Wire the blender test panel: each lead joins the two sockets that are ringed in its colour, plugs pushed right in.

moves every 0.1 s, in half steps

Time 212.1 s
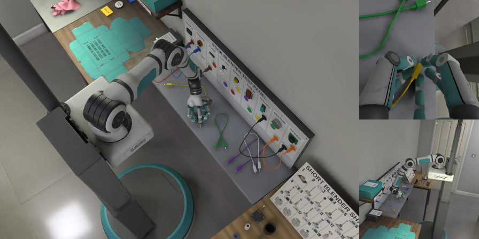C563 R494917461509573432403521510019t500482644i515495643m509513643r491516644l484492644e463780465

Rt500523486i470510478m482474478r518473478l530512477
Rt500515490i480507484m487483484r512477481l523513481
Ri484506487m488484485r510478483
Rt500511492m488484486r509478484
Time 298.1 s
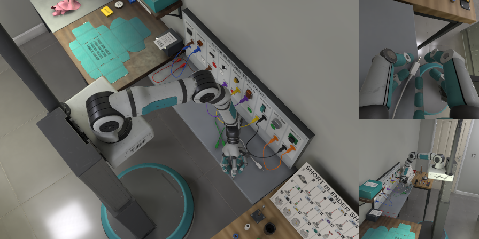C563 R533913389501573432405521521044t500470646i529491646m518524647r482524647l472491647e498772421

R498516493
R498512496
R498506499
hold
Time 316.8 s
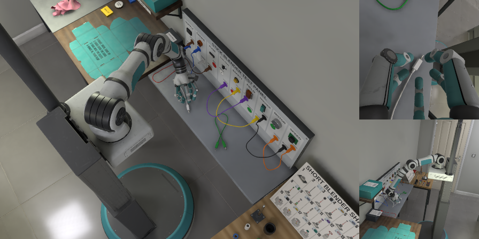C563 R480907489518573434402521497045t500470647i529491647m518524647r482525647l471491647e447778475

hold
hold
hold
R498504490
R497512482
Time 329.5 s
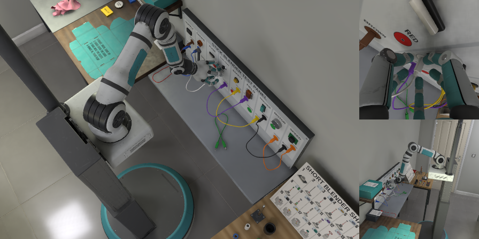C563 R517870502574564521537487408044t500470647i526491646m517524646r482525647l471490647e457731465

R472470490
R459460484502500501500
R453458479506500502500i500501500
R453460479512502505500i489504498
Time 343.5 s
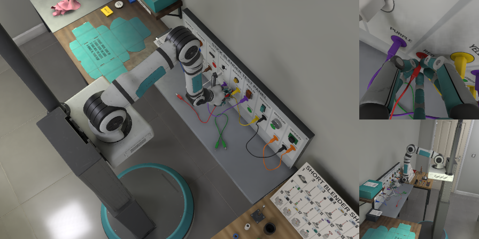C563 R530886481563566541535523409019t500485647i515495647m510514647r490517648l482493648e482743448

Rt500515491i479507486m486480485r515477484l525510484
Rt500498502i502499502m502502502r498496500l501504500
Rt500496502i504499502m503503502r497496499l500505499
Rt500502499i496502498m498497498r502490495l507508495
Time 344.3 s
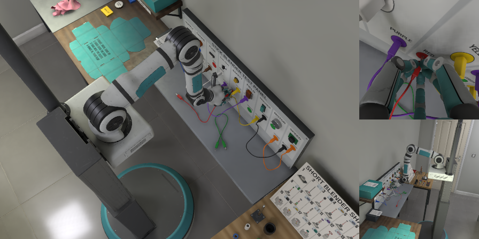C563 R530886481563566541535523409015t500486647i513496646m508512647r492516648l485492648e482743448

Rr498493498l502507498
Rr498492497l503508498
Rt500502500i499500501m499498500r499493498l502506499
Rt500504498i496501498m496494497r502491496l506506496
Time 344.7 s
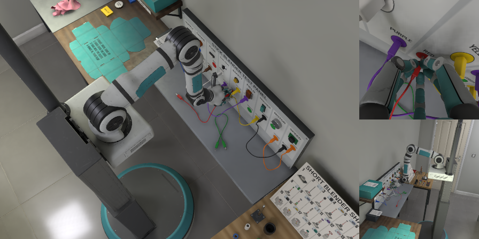C563 R530886481563566541535523409016t500486647i514496647m509513648r492515648l484492648e482743448

Rt500510494i486504491m491486490r509484490l516508490
Rt500516490i478507485m486480484r514476483l525512483
Ri480507486m488482485r513476483l524512483
Rt500517489i476508481m485479481r515472478l527515478
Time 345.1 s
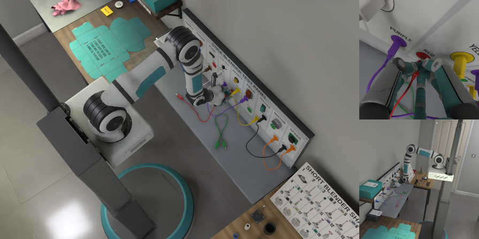C563 R530886481562566541535523409005t500491644i509497644m505507644r495514646l488491646e482743448

Rt500514491i479507484m487482484r513475481l524514481
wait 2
Rt500512492i480506485m488483485r512476482l523513483
R503498500t500511493i482505487m489485487r511478484l521511485
R506498502t500504497i490503494m495492494r506486491l513508492
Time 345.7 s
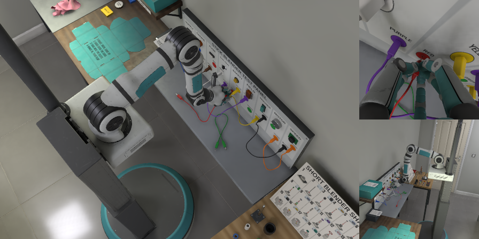C563 R530886481562566541535523409004t500492644i509498644m505507644r496513646l489491646e482743448

R510498506500502500500t500497502i501499501m501501501r499495499l503504499
R515498510t500494503i504498503m504504503r497498501l499503501
R517498511m504505503r497497500l499504500
R516500509m504504502r497496499l500505499
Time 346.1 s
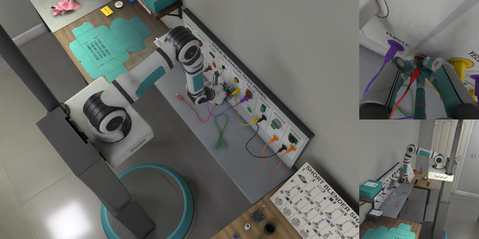C563 R532886482563567540534523409013t500487646i513496647m507511646r493515648l486491648e482743448

R515498507i501500500r498494498l501506499
R514498509m503502501r498494498l502507498
R514498509r498493498l502508498
Rm503500501r498492497l503508497
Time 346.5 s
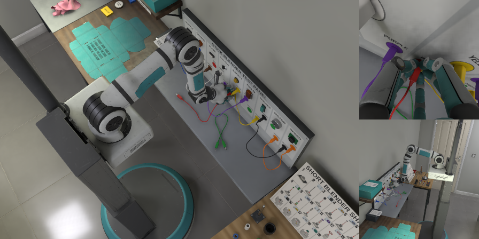C563 R533886483563566540534523409016t500486647i512497646m508513647r492516648l484492648e482744448

R507496504r499491497l504509497
R500496497i503499501m502498500r499490496
R497498495r499489496l505510497
Ri502499501m502497500
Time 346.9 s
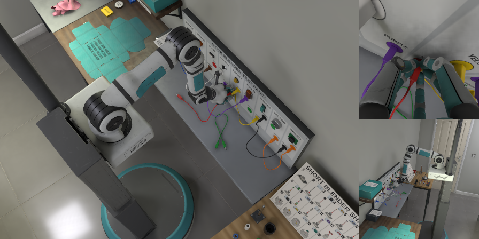C563 R533886483563566540534523409015t500486647i513496646m509513647r492515648l485492648e482744448

Rm502497500r499488496l505511497
Rr498487496l506512496
Rm501498499r498487495l506512495
Rr498486495l506513495
Rt500504500i497501500m498497500r499494498l504506498
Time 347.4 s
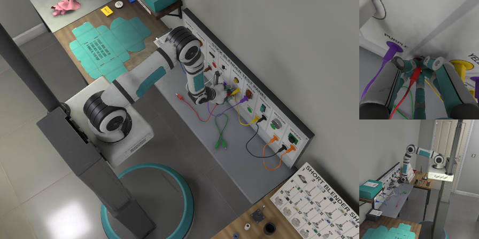C563 R533886483563566541534523409014t500486647i514496647m509511647r493515648l485492648e482744448

Rt500506497i492503496m494493496r504489494l511507494
Rt500517489i477507484m485481484r513476483l525512482
Rt500526481i467511471m479471470r521466469l537516468
Rt500525481i469510472m479471469r520465468l537517467
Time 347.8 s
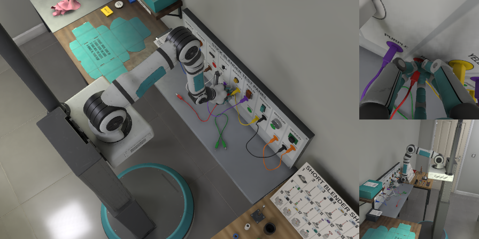C563 R533886483563566541534523409007t500490645i506499643m506508646r497514646l489492646e482744448

Rt500525481i471509473m478470468r519465467l536517466
R498498499
Rl536517466
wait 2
R501498498
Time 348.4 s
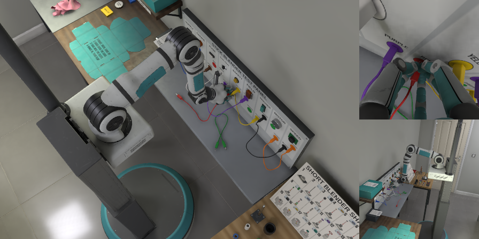C563 R533886483563566541534523409006t500491644i505499642m506508646r497513646l489492646e482743448

R503498500
R506498502
R507500504
R507500504
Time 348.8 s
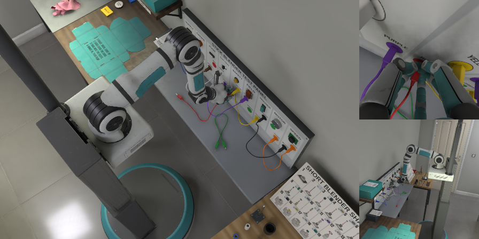C563 R533886483563566541534523409006t500491644i505499642m506508646r497513646l489492646e482744448

R507498504
hold
hold
hold
R507500504t500531473i465511461m474464454r523460453l542520452
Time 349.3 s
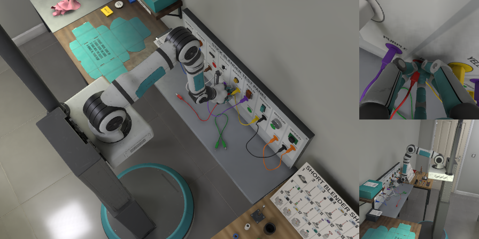C563 R534886483563566540534523409006t500491644i505499642m506508646r497513646l489492646e482744448

R509500505t500532471i463511457m473463450r523459449l544521448
R510500506t500532471
R513500506m473463449
R515500507r523459449
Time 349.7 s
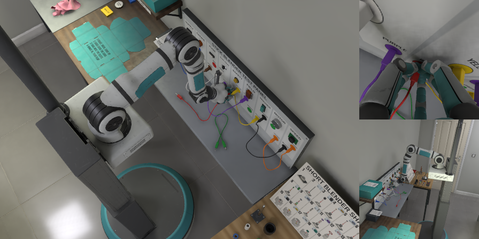C563 R534886484563566540534523409005t500492644i504500642m506508645r497513646l490492646e482744448

R515500507
R515500507
R513500506
R507500504
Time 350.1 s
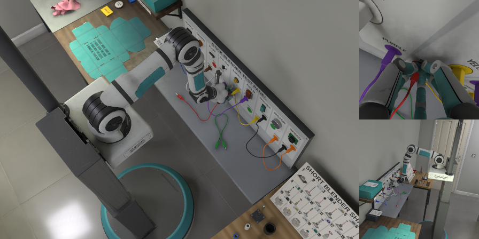C563 R534886484563566540534523409005t500492644i504500641m506508645r497513646l490492646e482744448

R503500500
hold
Rl543521448
hold
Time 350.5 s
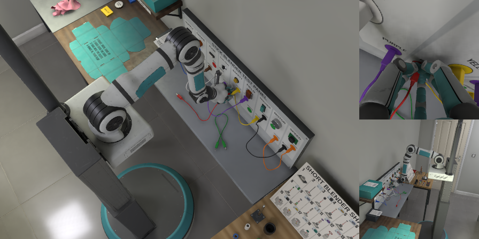C563 R534886484563566541534523409005t500492644i504500641m506508645r497513646l490492646e482744448

hold
hold
R498500499506498490500t500528476i467510464m476466456r522462455l540519455
R494500495514498478500t500511490i485504486m487481480r512477479l523512479
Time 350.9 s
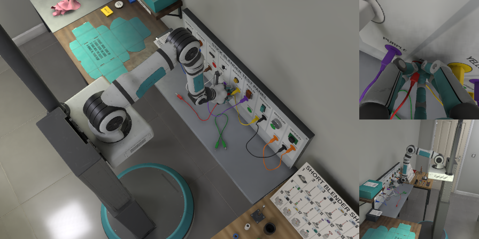C563 R534886484567561543536525410005t500492644i504500641m506508645r497513646l490492646e482745448

R491500492518500473500t500489501i511495502m503504498r496500497l496502497
R489496491519500471500t500482503i521492506m510513502r489510501l485499501
R488492493514500478500i520493506m509513502r487511501l484499501
R489490491507500488500t500490502r487510502l484500501
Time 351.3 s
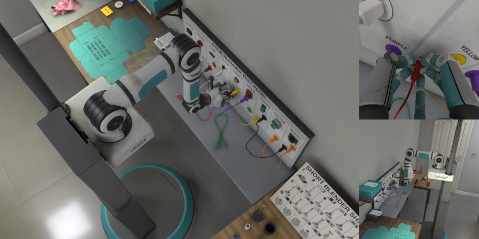C563 R533884483576543549540528413033t500475646i522493646m514519646r487522646l477491646e483755450

R492490494501500498500r493503501l493500501
R492492491495500509500r498499500l499501500
R491490492489500517500r501498500
R491490489485498521500l502500500
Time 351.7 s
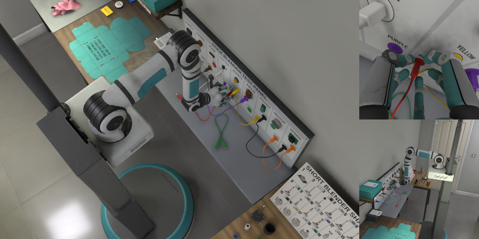C563 R531883482572551547538526412038t500473646i525491647m516521646r483523646l473492646e482751449

R489494488484494526500
R488498487482492527500l501500500
R489500488487494518500
R488504490
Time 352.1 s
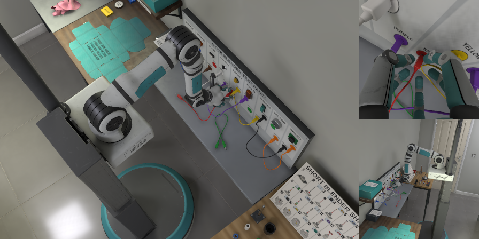C563 R528884479561566543539523411038t500473646i525491647m516522646r484522646l474492646e483741446

hold
hold
hold
hold
R498504496t500503500i496502500m498498500r502498500l503501500
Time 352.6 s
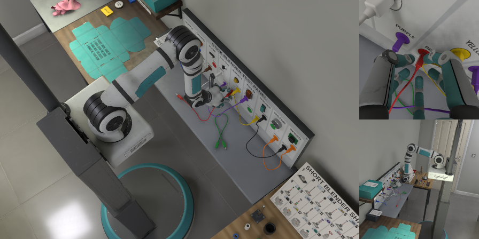C563 R527884479561566544539523411038t500473646i525491647m516522646r484522646l474492646e483741446

R497510495t500506500i493503500m496495500r504495500l506502500
R498508496t500509500i490503500m494492500r505492500l509503500
Rt500511500i489503499m493491500r506491500l511503500
Rt500505500i494502499m497496500r506492500l507502500
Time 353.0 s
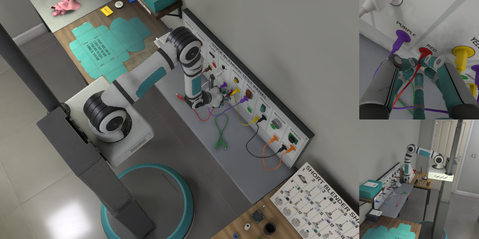C563 R527886479561566544539523411018t500484647i515495647m510514647r489515647l483494647e483743447

Rt500505500i495502500m497496500r503496500l505502500
R503500500t500503498i495502497m497495497r503496497l505502497
R506498502t500514492i481506487m487483487r512484487l520507487
R509498505t500501500i499500500m499499500r501498500l502501500
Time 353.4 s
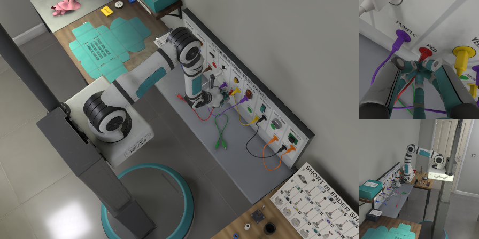C563 R527886479561566543539523411005t500490644i509497644m506509644r494509644l490497644e483743447

R512496507t500508496i488504493m493490493r508489493l513504493
R515496510t500512493i482506488m489484488r512484487l519506487
R521496512t500498502i502499502m502501502r499502501l498499501
R524496515t500501499i496501498m499496498r503496497l505502497
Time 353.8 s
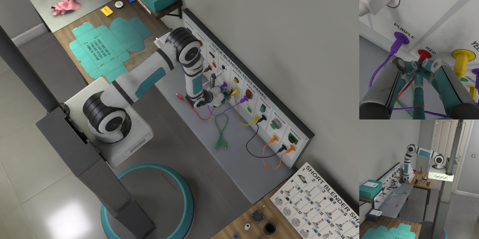C563 R529886480561567543538523411007t500489646i509497645m505509645r491510645l488496646e483743446

R527496518t500502499m499496498
R521494515m498495497l508503496
hold
hold
hold
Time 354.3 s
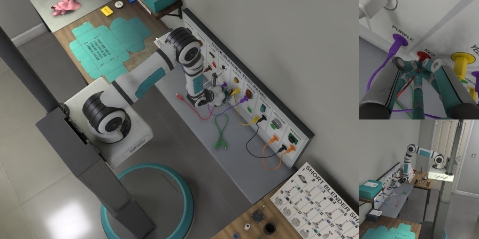C563 R530886480560567543538523410008t500489645i509498645m503510644r490510645l488496646e483743446

R506488502t500501499i498500498m501497499r506497498l505502497
R491480492t500493500i506498500m506504501r501504500l497499499
R474464481t500485501i516494502m512512502r495512501l488496500
R456446468t500483501i518494502m513514502r492512500l485496500
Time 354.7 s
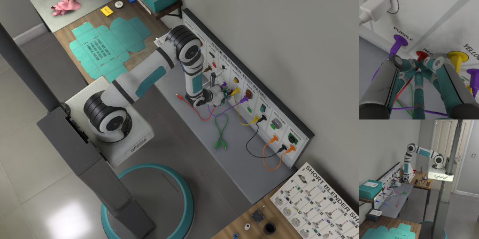C563 R528882479561566543539523411017t500482645i514496645m508513645r490514645l485495645e482739446

R452430464
R458420470500498500500t500494501r496506501
R467422480500494500500l497499501
R472434490500488500500
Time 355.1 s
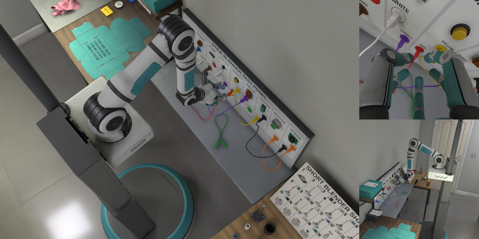C563 R519868473561566544540523411042t500470647i528491647m517523646r483523646l472491646e478723443

R472456500500480500500m500501500
R471474507500474500500
R468488510502468501500
R465496510502464501500
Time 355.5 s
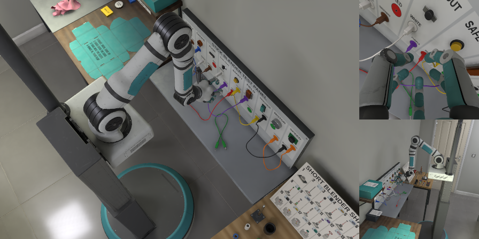C563 R512860475553566553553523419044t500470647i528491647m518524646r483524646l471491647e477716438

R465498510502464501500
R467498511500464500500
R466498513500462500500
R466500513502462501500
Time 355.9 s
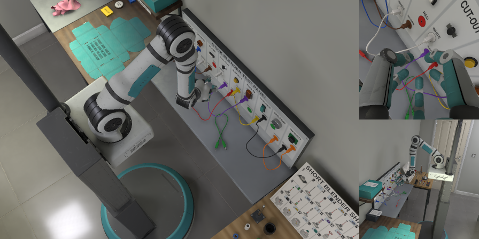C563 R503860478534566566575523438044t500470647i528491647m518524646r483524646l471491647e479716434

R466498513502464501500
R466498513502464501500
R466498513502464501500
R464500512500464500500
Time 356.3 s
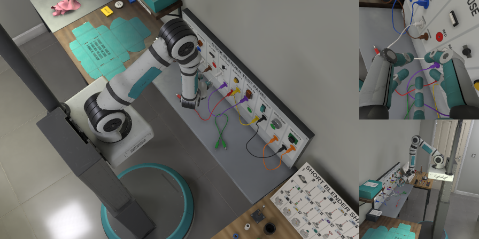C563 R496860482515566574589524461044t500470647i528491647m518524646r483524646l471491647e481717432

R466498513500464500500
R464498514502464501500
R466498513502464501500
R466498513500464500500
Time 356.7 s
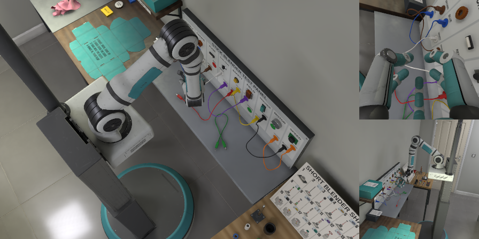C563 R487860485495566575596524486044t500470647i528491647m518524646r483524647l471491647e481717432

R467498514500464500500
R464500514502462501500
R461510512502464501500
R460520508500464500500
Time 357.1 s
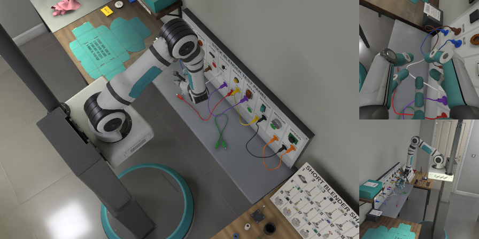C563 R479861488474566571596524513044t500470647i528491647m518524646r483524646l471491647e481719434

R458536504500464500500
R455548501500464500500
R454560498500466500500
R459568496500470500500
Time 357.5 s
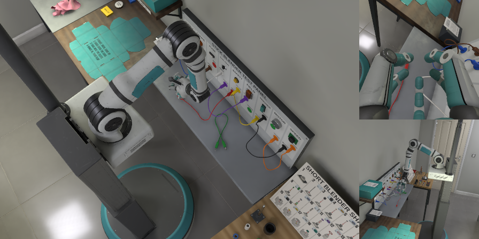C563 R469871489457566562590524538044t500470647i528491647m518524646r483524646l471491647e483729440

R466578497502476501500
R476584498500484500500
R487592497500492500500
R495596496
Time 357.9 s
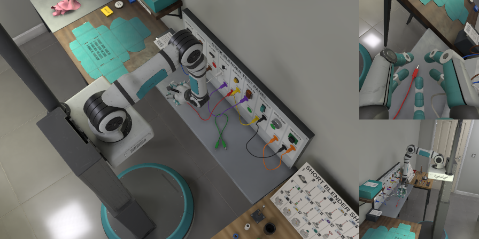C563 R464890489448565555584524549044t500470647i528491647m518524646r483524647l471491647e485748445

R504586501497500497500
R512570510497500495500
R517546520494500492500
R520526522492500491500
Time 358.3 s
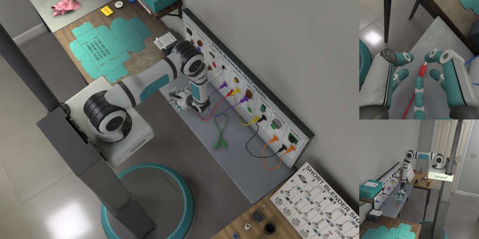C563 R465905490449567554584524549044t500470647i528491647m518524646r483524647l471491647e485762448

R522508524492500491500
R519498518492502494500
R512494510
hold
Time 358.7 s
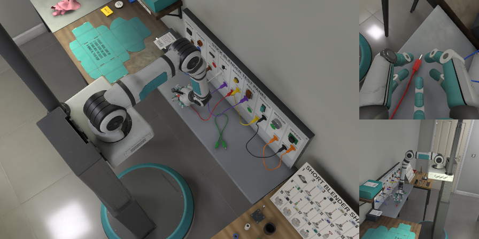C563 R470907495453573550585522547044t500470647i528491647m518524646r483524647l471491647e483761450

hold
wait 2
R497504503501498498500
R494512510501496498500
R491522516
